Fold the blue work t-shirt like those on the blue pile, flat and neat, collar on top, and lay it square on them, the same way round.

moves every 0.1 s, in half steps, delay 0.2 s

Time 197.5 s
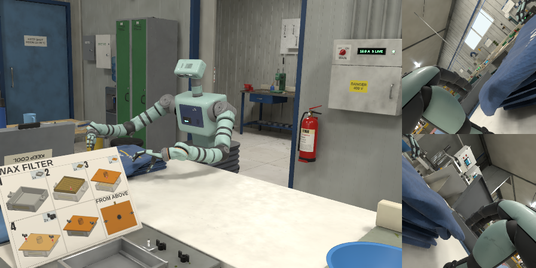C511 R354630764506577436508436424060t513503604i518576606m504576605e387620871 L433632696435576498576565502069t513502605i518420606m503420605e530626746

R505506485489500499500 L487514505499500511500
R503504484491500500500 L486508507500500509500
R503502484492500498500 L483504508499500506500
R506500483494502499500 L480500506
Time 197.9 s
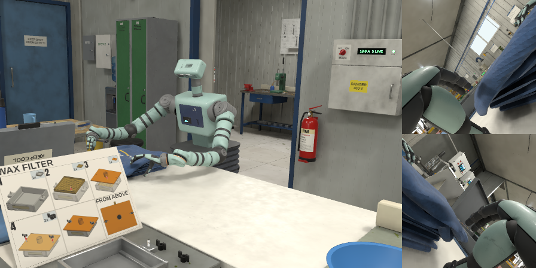C511 R355633760507571430507429430060t513503604i518576606m504576605e391624865 L429637697429570498570572502074t513504605i518417606m503417605e525630750

R507498481 L478498505499500502500
R506498478 L475498506
R505498476 L472498505
R505498476 L468498503
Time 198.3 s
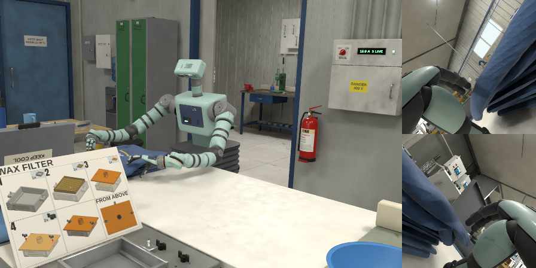C511 R355634757507568427506427432060t513503604i518576606m504576605e392624862 L425637698427568498568573502074t513504605i518417606m503417605e521629751

R505498474 L468498503
R505496476 L468496503
R504494478 L472496503
R506496483 L479496503
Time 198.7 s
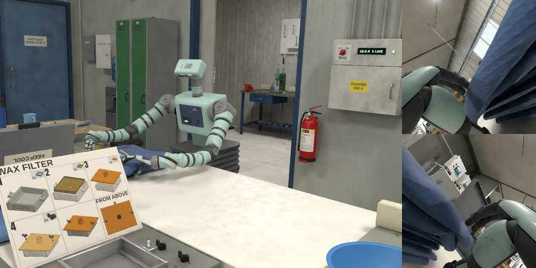C511 R356634750507568427506427432060t513503604i518576606m504576605e394621854 L417638698427568498568573502074t513504605i518417606m503417605e513626751

R505494489 L486494502
hold
R502496501
hold
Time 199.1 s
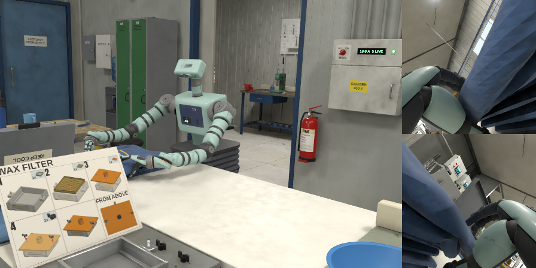C511 R357634746507568427506427432060t513503604i518576606m504576605e394620851 L413638698427568498568573502074t513504605i518417606m503417605e510624751

L501496503
hold
hold
hold
R501494503t500503500i500499500m500497500 L504494502t500499500i500502500m500502500
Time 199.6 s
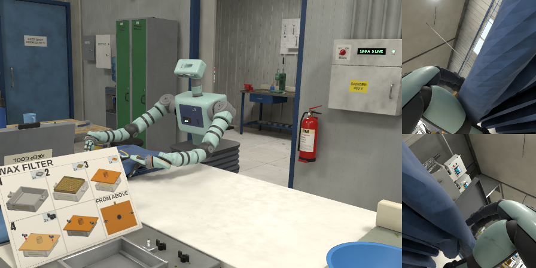C511 R356634746507568427506427432060t513503604i518576606m504576605e394620851 L412638698427568498568573502074t513504605i518417606m503417605e509624751

R498492504t500505501m500499500 L504494500t500498500m500501500
R497492503t500511500i500495500m500497500 L504492500t500491501i500505501m500503500
R497492503t500505500i500497500m500496500 L504492500t500497500i500503500m500504500
R498492504i500496500m500495500 L504492500t500498499i500503499m500505500
R498492504498500499500t500501500i500496500m500495500 L504492500t500500499m500505500
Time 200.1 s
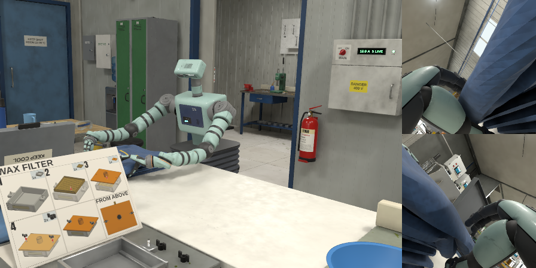C511 R356633746507568427507427432050t513510605i518573606m504574605e394619850 L413637698427568498568573502066t513499605i518421606m503419605e510624750

R499492502m500496500 L504492502t500498500i500503500m500505500
R499494502t500503500i500496500m500495500 L504492502t500496500i500506500m500505500
R499492502t500501500i500499500m500499500 L504492500t500495500m500505500
R499492502t500506500i500496500m500498500 L504492500i500505500m500505500
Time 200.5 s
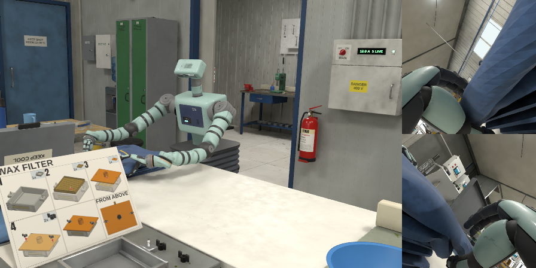C511 R355633746507568427506426433044t513511604i518568606m504568605e394618850 L413636697427568498568573502060t513498605i518424605m503426605e510623750

R500492504t500501500i500497500m500498500 L506492501t500496500i500505500m500505500
R500492504t500504500i500495500m500495500 L505492503t500496500i500505500m500505500
Rt500501500i500497500m500498500 L504492502t500496500i500505500m500505500
R502492505t500505499i500496499 L504492502t500496500i500505500m500505500
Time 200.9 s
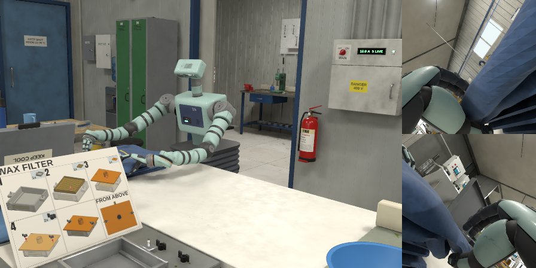C511 R354632746507568427506426433037t513515604i518565606m504565605e393617849 L414635697427568498568573502048t513493605i518431605m504432605e510623750

R502492505t500501500i500497500m500498500 L504492502t500496500i500505500m500504500
Rt500504500i500495500m500495500 L504492502t500496500i500505500m500505500
R502492505i500496500 L504490502t500496500i500504500
Rt500504500i500494500m500495500 L504490502t500493500i500505500m500505500
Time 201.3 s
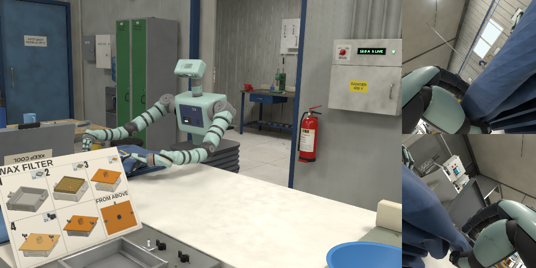C511 R354631746507568427506426433031t513518604i518560605m504562605e393617850 L414635697427568498568573502038t513488605i518438605m504438605e511623750

R503492503t500504500i500496500m500495500 L505492503t500495500
Ri500495500m500495500 L505492503t500495500i500505500m500505500
R505494504t500504500i500497500m500496500 L504490502t500495500i500504500
R505492504t499504500i500496500m500495500 L504490502t500495500i500505500m500505500
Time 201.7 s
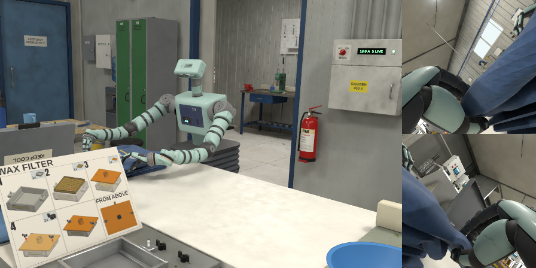C511 R354631746507568427506426433020t513522604i518554605m504555605e393617850 L414634696427568498568573502027t513482605i518443605m504443605e511623749

Rt499504500 L504490502t500495500i500504500m500504500
R505494503t500504500i500496500m500496500 L504492502t500494500i500505500m500506500
R505492503t500504500 L503490503t500494500i500504500
R505492503t500504500i500495500m500495500 L503490503t500494500i500506500m500506500
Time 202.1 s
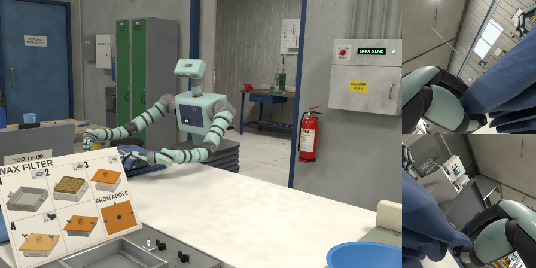C511 R354630747507568427506426433011t513526604i518550606m504550605e393617851 L415632696427568498568573502017t513477605i518448606m504448606e512623749

R505492503t500504500i500494500m500495500 L504490502t500493500i500506500m500506500
R505492503t500505500i500494500m500494500 L504488502t500493499i500507499m500506499
Rt500505500i500493498m500494499 Lt500492499i500508499m500507499
R504494502t500507499i500493497m500494499 Lt500496499i500508498m500507499
